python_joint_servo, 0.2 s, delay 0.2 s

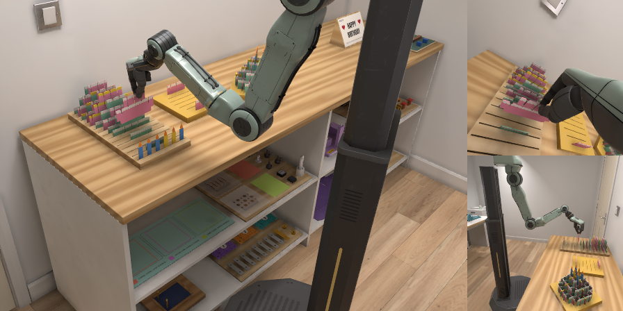R joints 11 12 109 -15 -80 20, 645 -144 174, 11 -6 -99, 83 -55 12, 0, tips 19 48 148, 23 63 150, 8 52 82, -14 48 74. Torso joints 737. Base. Camera -168 1098 914, 29 -78 -56, -93 -37 4
arm.servo_j([0.185, 0.213, 1.903, -0.268, -1.391, 0.350])
arm.gripper.move(0.000)
arm.move_thumb(0.019, 0.048, 0.148)
arm.move_index(0.023, 0.063, 0.150)
arm.move_middle(0.008, 0.052, 0.082)
arm.move_ring(-0.014, 0.048, 0.074)
torso.move(0.737)
base.move(0.000, 0.000, 0.000)

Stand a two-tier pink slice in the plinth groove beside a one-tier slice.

arm.servo_j([0.185, 0.223, 1.916, -0.267, -1.415, 0.342])
arm.move_thumb(0.021, 0.061, 0.143)
arm.move_index(0.025, 0.049, 0.144)
arm.move_middle(0.008, 0.053, 0.077)
arm.move_ring(-0.014, 0.050, 0.069)
